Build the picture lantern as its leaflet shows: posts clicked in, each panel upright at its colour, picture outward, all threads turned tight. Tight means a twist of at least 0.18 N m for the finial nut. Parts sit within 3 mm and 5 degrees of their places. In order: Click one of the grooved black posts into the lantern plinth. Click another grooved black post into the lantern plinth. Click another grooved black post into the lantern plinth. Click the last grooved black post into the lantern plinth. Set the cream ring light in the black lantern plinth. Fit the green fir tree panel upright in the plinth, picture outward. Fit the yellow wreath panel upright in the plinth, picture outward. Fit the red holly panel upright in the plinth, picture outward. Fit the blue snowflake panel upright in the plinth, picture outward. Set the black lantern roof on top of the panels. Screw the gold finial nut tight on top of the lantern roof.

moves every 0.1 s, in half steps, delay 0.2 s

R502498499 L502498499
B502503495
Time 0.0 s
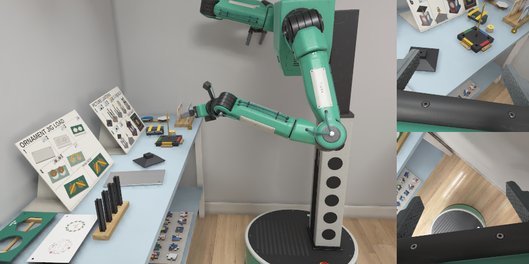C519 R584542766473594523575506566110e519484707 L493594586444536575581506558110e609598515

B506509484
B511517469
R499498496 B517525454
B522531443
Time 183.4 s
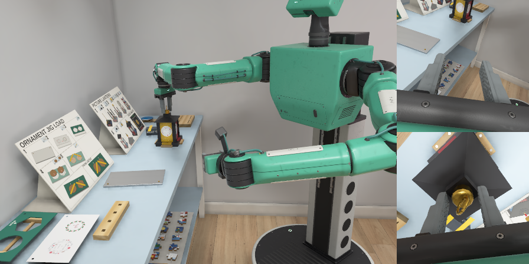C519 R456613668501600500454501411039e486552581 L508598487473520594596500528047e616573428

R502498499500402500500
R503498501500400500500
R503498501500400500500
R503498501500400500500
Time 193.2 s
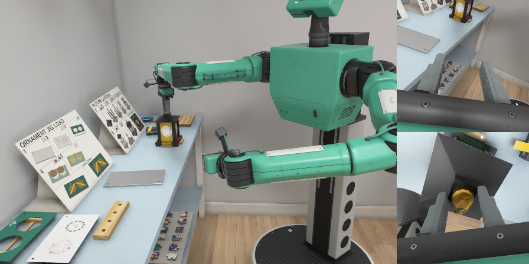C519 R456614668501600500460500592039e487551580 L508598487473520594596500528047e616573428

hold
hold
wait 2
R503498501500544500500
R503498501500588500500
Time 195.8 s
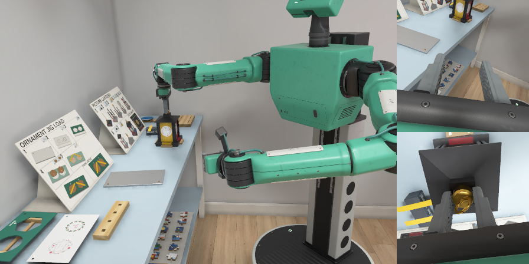C519 R456614668502600500485500401026e487552581 L508598487473520594596500528047e616573428

hold
R501498502500502500520
hold
hold
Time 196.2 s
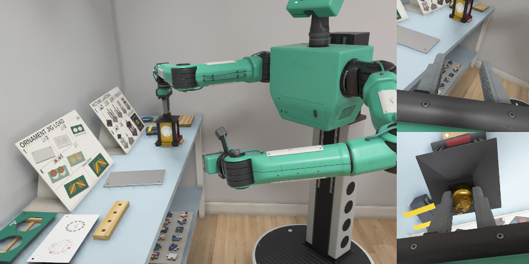C519 R456614668501600500482500402026e487552581 L508598487473520594596500528047e616573428

hold
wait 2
R504474499
R504446499
R504428501
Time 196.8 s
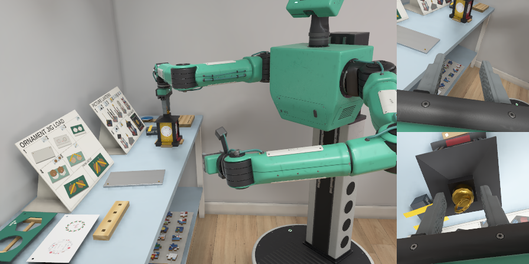C519 R456613668502600500481500402046e487551580 L508598487473520594596500528047e616573428

R504422501
R515422495
R531428491
R553448483
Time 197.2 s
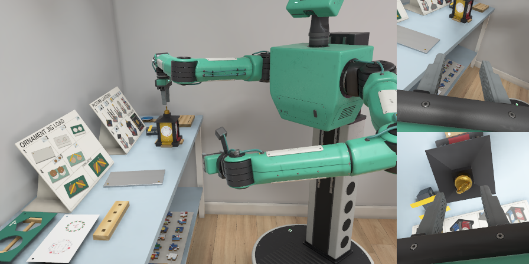C519 R456598668501600500481500402046e488542580 L508598487473520594596500528047e616573428

R572468476
R579484471
R579490471500500500500
R568494477
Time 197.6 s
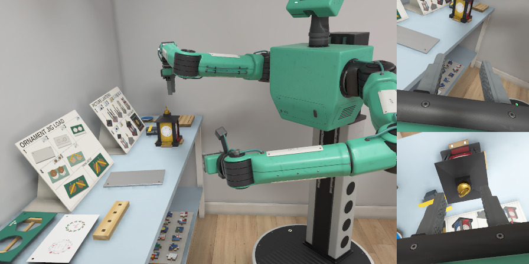C519 R467588664501600500481501402046e491538575 L508598487473520594596500528047e616573428

R555496483
R537498491
R524498495
hold
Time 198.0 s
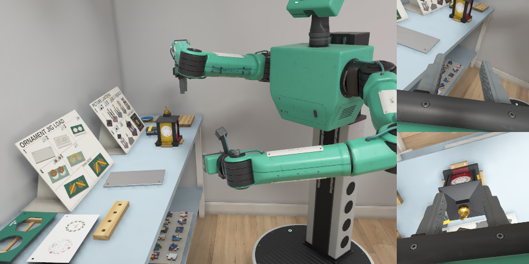C519 R481586658501600501481501402046e496537567 L508598487473520594596500528047e616573428

hold
R503500501
hold
hold
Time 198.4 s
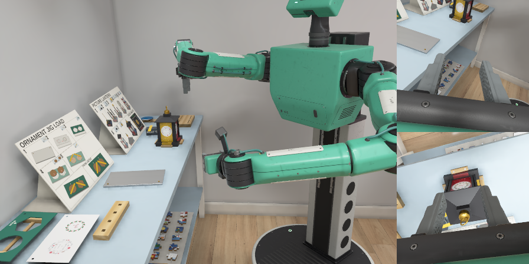C519 R484586658501600500481501402046e497537566 L508598487473520594596500528047e616573428

hold
hold
hold
hold
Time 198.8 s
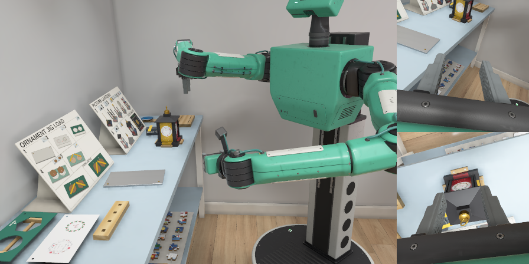C519 R484586658501600500481501402046e497537566 L508598487473520594596500528047e616573428

hold
hold
hold
hold
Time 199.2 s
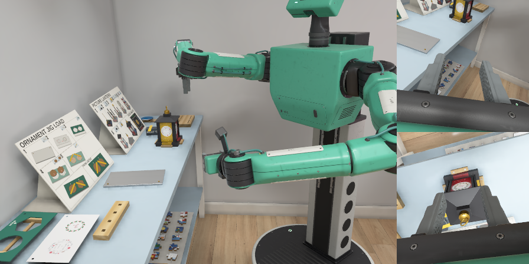C519 R484586658501600500481501402046e497537566 L508598487473520594596500528047e616573428

done
